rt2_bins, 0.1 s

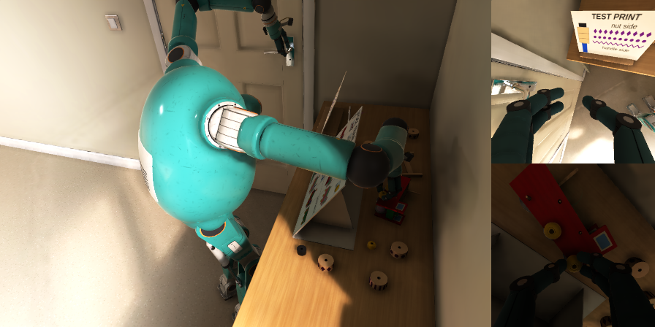R 443 -363 90, -1 -3 -100, -7 -100 3, 15, tips 0 -17 145, 12 13 146, -12 17 147. L 496 332 342, 42 8 -90, -53 -79 -32, 27, tips 0 22 146, 12 -22 146, -12 -22 146. Base. Camera -230 -944 907, 27 73 -62, 90 -43 -11

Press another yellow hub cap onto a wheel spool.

0 128 128 128 128 128 128 254 128 128 128 128 128 128 128 128 128 128 128 128 128 128 128 200 128 128 128 128 128 128 128 128 128 128 128 128
